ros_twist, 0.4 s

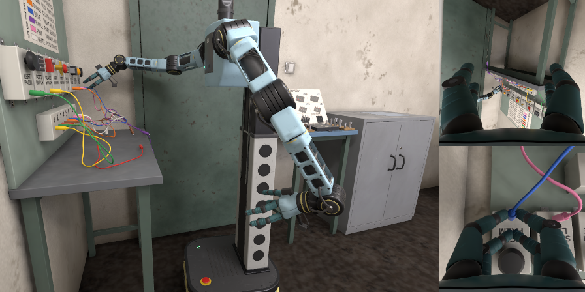R 710 -489 1085, 80 15 -58, -19 98 0, 8, tips 19 -11 130, 19 13 131, -19 6 128, -19 -4 128. L 3 365 724, 64 -67 -39, 68 72 -12, 112, tips 19 66 131, 19 -66 131, -19 -66 131, -19 66 131. Base. Camera 290 1053 1101, -20 -95 -24, -98 20 2

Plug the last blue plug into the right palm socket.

right_twist: {linear: {x: 0.007, y: 0.002, z: 0.001}, angular: {x: 0.00, y: 0.00, z: 0.00}}
right_gripper: {position: 0.000}
right_thumb: {thumb_x: 0.000, thumb_y: 0.000, thumb_z: 0.000}
right_index: {index_x: 0.000, index_y: 0.000, index_z: 0.000}
right_middle: {middle_x: 0.000, middle_y: 0.000, middle_z: 0.000}
right_ring: {ring_x: 0.000, ring_y: 0.000, ring_z: 0.000}
left_twist: {linear: {x: 0.000, y: 0.000, z: 0.000}, angular: {x: 0.00, y: 0.00, z: 0.00}}
left_gripper: {position: 0.112}
left_thumb: {thumb_x: 0.000, thumb_y: 0.000, thumb_z: 0.000}
left_index: {index_x: 0.000, index_y: 0.000, index_z: 0.000}
left_middle: {middle_x: 0.000, middle_y: 0.000, middle_z: 0.000}
left_ring: {ring_x: 0.000, ring_y: 0.000, ring_z: 0.000}
cmd_vel: {linear: {x: 0.000, y: 0.000}, angular: {z: 0.000}}
